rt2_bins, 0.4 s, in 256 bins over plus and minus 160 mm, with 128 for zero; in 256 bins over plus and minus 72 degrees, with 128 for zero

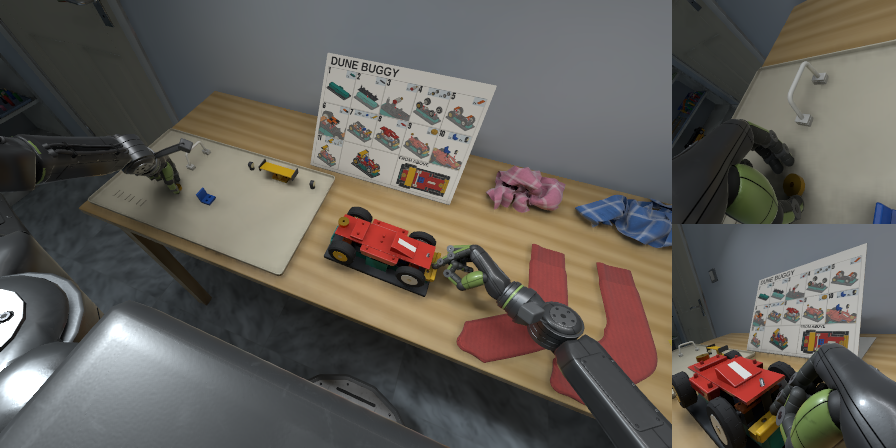R 441 -61 64, -5 85 -52, 89 28 37, 0, tips 21 44 80, 18 41 122, 6 43 75, -10 40 66, -22 39 60. L 436 659 24, -1 0 -100, -68 -74 0, 32, tips 15 -23 124, 24 -70 125, 6 -70 125, -10 -40 66, -22 -39 59. Base. Head 22 55. Camera 88 31 625, 53 22 -82, 38 -93 0

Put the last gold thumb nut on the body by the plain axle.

0 128 128 128 128 128 128 255 128 128 128 127 129 128 128 128 128 128 128 128 128 128 128 128 128 125 128 128 128 170 128 128 128 128 128 128 128 128 128 128 128 128 128 128 128 128 128 128 128 128
